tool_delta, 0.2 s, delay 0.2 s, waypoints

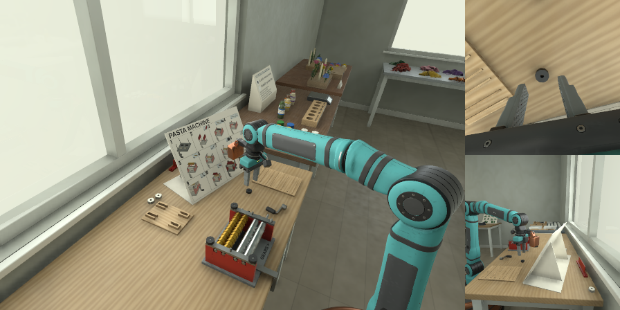R 116 668 890, 0 100 -1, -71 0 -70, 44. Base. Camera 740, 3 53 85, 100 -6 0

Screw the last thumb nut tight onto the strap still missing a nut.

R496495525500499498500 B500500500
